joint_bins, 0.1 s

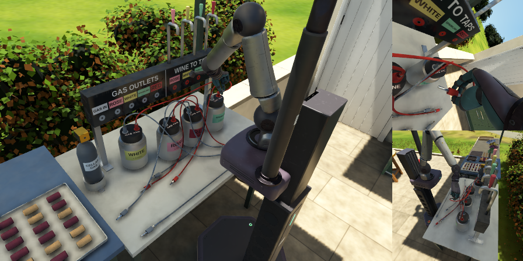R joints -25 23 -36 119 -53 37 82, 433 -178 326, -25 -27 -93, 59 -80 7, 10, tips 14 34 124, 24 59 126, 6 59 125, -10 43 56, -22 42 51. Torso joints 770. Base. Camera -287 766 993, 53 -57 -62, -70 -71 5

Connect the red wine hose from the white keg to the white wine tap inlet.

130 130 130 122 139 132 133 0 128 128 128 128 128 128 128 128 128 128 128 128 128 128 128 128 128 128 128
